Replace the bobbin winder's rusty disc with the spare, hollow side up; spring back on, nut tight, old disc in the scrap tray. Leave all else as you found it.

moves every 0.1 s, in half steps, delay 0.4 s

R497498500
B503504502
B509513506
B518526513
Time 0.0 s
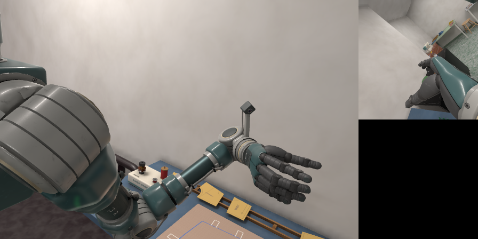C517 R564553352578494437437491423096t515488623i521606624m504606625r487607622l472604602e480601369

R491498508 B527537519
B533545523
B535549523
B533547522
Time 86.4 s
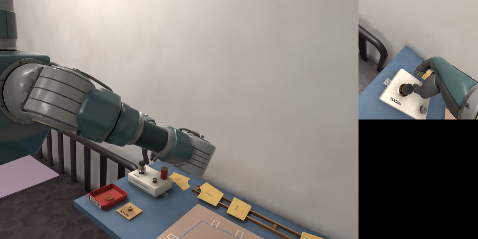C517 R481624490500600501555499583025t513531623i524571626m506571626r490540566l479539559e514571399

R478498518t507500501
R487498524t508503501
R497498524500500500500t508506500e494492516
R509498520t506509499
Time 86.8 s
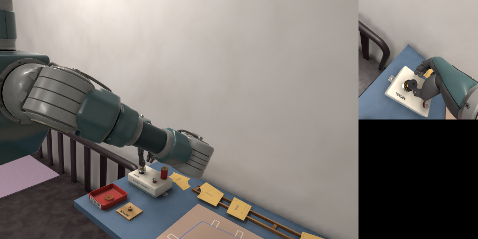C517 R477625487500600500555499583036t508520624i524571626m506571626r490540566l479539559e513572400

R519498513t503509499
R524498503t500509499
R527498496t497507499
R525500487t494506499
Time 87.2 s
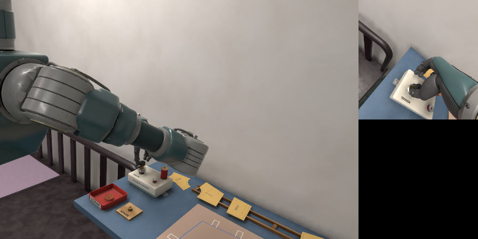C517 R473625491500600500555500584041t514515625i524571626m506571626r490540566l479539559e510572404

R521500478t492501500
R509502472t490496500
R499504471t490492501
R486504476t493489502
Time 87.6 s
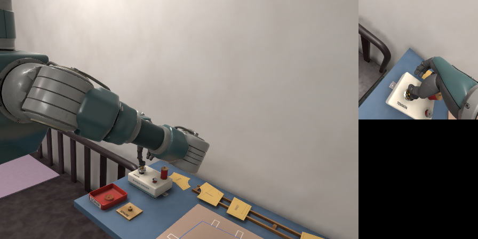C517 R477624493500600501555500584030t524526624i524571626m506571626r490540566l479539559e511571403

R477502484t497489502
R472500495t500491501
R473500504t502494501
R475498510t504497501
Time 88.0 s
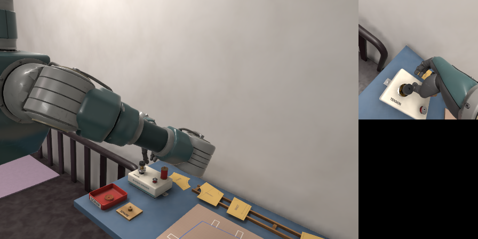C517 R481624489500600501555499583024t514532622i524571626m506571626r490540566l479539559e514571399

R480498516t506500501
R489498522t507503500
R499498523t507506500e494492516
R509498520t505508499
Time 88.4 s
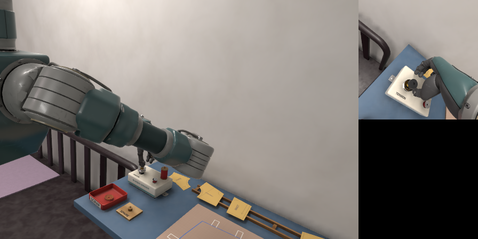C517 R476625487500600500555500584037t508519624i524571626m506571626r490540566l479539559e513572400

R517498515t503509499
R523498506t500510499
R527498496t497509499
R527500486t494507499
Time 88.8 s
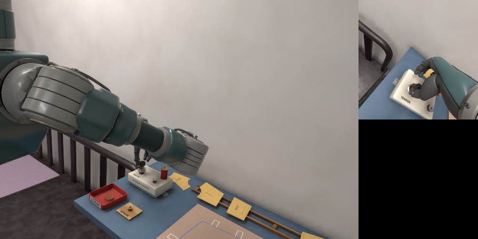C517 R473625491500600500555500584041t515515625i524571626m506571626r490540566l479539559e510572403

R524500478
R512500472t490498500
R499502471t491493501
R484504477t493490501
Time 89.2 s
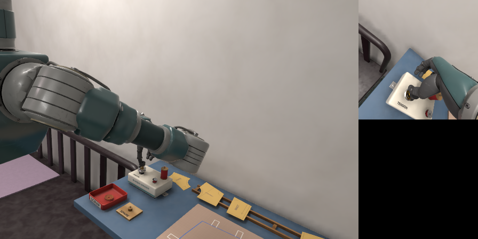C517 R477625493500600500555500584032t524524624i524571626m506571626r490540566l479539559e511571403

R477502484t496489501
R472500495t500491501
R475498503t502494501
R482500503t505496501
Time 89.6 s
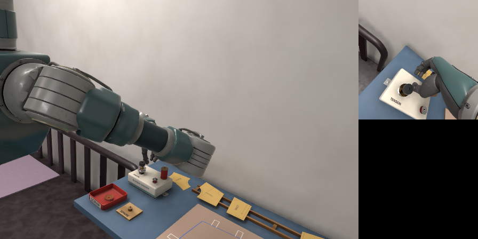C517 R481624489500600501555499583024t514532623i524571626m506571626r490540566l479539559e514571399

Rt507499501
Rt507502501
Rt507503501
Rt506505500
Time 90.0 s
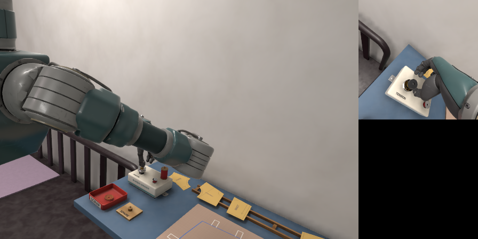C517 R476625487500600500555500584036t508520624i524571626m506571626r490540566l479539559e513572400

Rt505506500
Rt504507499
Rt503508499
Rt503508499
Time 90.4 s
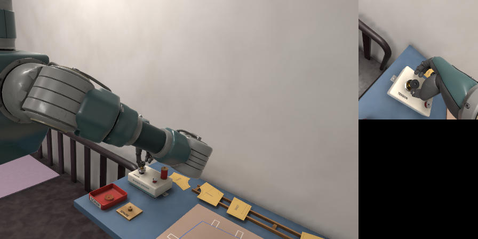C517 R475625487500600500555500584039t513517625i524571626m506571626r490540566l479539559e512572400

Rt502509499
Rt502510499
hold
R496498505t501511498
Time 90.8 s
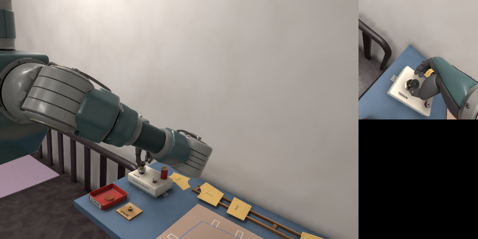C517 R475625487500600500555500584038t516518625i524571626m506571626r490540566l479539559e512572400

R490498514t501511498
R489498522t501512498
R496498525
R506498523t500512498
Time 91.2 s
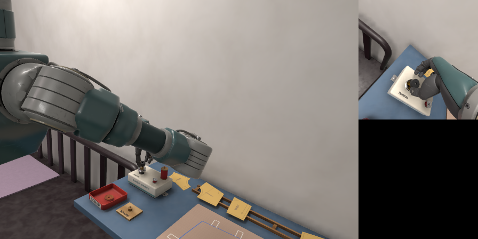C517 R475625487500600500555500584037t516519625i524571626m506571626r490540566l479539559e512572400

R516498516t498508498e503490505
R522498507t497504499
R523498498t496500500
R522500490t496497501
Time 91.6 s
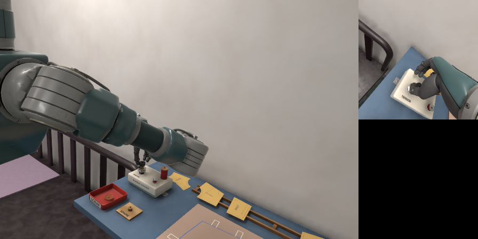C517 R473625491500600500555500584032t518524624i524571626m506571626r490540566l479539559e510573403

R517500483t495494501
R511502478t495492501
R502502474t496490502
R493502476t498489502
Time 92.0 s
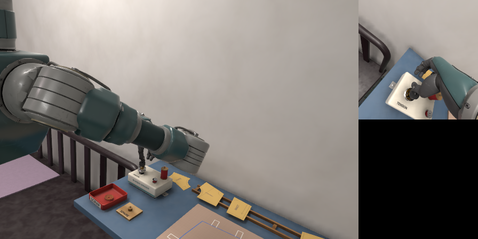C517 R477625493500600500555500584023t518533622i524571626m506571626r490540566l479539559e511571403

R482502481t500488502
R475502488t501490501
R472500498t502492501
R472500505t504496501
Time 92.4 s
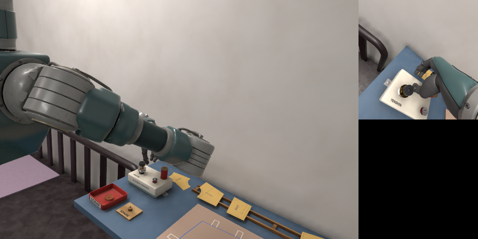C517 R481625490500600501555499584025t513531623i524571626m506571626r490540566l479539559e514571399

R471500511t506499501
R475500517t506502500
R490498524t505504500e490494521
R506498525t501505499
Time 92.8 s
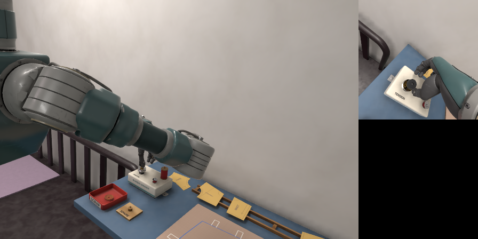C517 R478625487500600500555500584036t510520624i524571626m506571626r490540566l479539559e513572399

R518498522t499504500
R524498513t498504499
R528498502t497505499
R530500491t494505499
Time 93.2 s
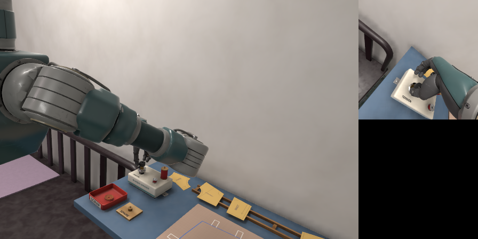C517 R473625491500600500555500584038t516518625i524571626m506571626r490540566l479539559e510573403

R527500479
R517502469t492499500
R502502464t494496501
R487502468t496495501
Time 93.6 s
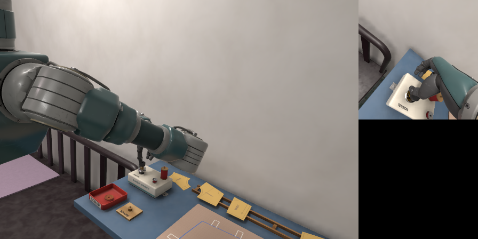C517 R477625495500600500555500584033t520523624i524571626m506571626r490540566l479539559e510571404

R478498476t501497501
R469498483t503498500
R463498489t504499500
R468498493e494500512
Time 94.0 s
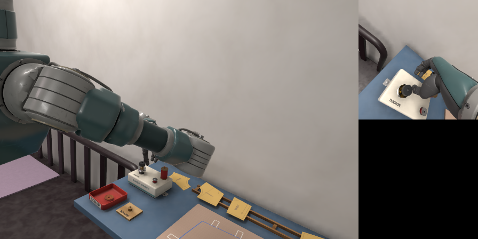C517 R481625489500600500555500584030t512526624i524571626m506571626r490540566l479539559e514571399

R482498495
hold
hold
hold
